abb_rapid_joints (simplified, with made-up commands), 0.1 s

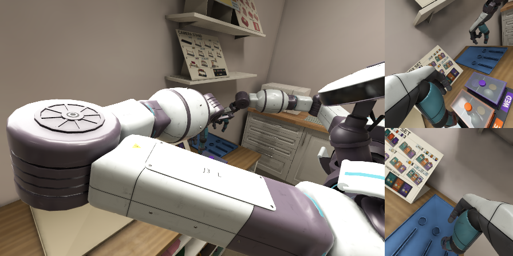R joints 132 71 -104 108 70 -57 41, 752 -394 156, 0 0 -100, 100 5 0, 26, tips 21 26 153, 22 90 155, 8 54 93. L joints 140 42 -101 128 70 -66 69, 614 8 227, 0 -1 -100, -92 40 -1, 60, tips 21 -18 153, 34 -98 155, 9 -98 155. Torso joints 421. Base. Camera 178 552 628, 60 -69 -41, -73 -68 7
T_ROB_R: MoveAbsJ [131.5,71.2,-103.8,108.0,70.3,-57.2,40.7], v10, fine, tool0;
T_ROB_R: g_MoveTo 25.7;
T_ROB_R: Set_thumb [21.1,25.8,153.0];
T_ROB_R: Set_index [22.2,89.8,154.8];
T_ROB_R: Set_middle [8.1,54.0,92.6];
T_ROB_L: MoveAbsJ [139.8,42.4,-101.3,127.9,69.7,-65.9,69.4], v10, fine, tool0;
T_ROB_L: g_MoveTo 59.7;
T_ROB_L: Set_thumb [21.2,-17.8,153.2];
T_ROB_L: Set_index [33.8,-98.3,154.5];
T_ROB_L: Set_middle [9.5,-97.6,154.8];
Set_torso [421.3];
Set_base [0.0,0.0,0.0];

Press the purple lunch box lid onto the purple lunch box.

T_ROB_R: MoveAbsJ [131.5,71.2,-103.8,107.9,70.3,-57.3,40.7], v10, fine, tool0;
T_ROB_R: g_MoveTo 25.6;
T_ROB_R: Set_thumb [21.2,25.5,153.0];
T_ROB_R: Set_index [22.1,89.9,154.8];
T_ROB_R: Set_middle [8.5,53.9,92.1];
T_ROB_L: MoveAbsJ [139.3,43.1,-102.0,128.2,69.0,-65.6,69.1], v100, fine, tool0;
T_ROB_L: Set_thumb [21.4,-18.1,153.1];
T_ROB_L: Set_index [33.8,-97.8,154.6];
T_ROB_L: Set_middle [9.4,-97.9,154.9];
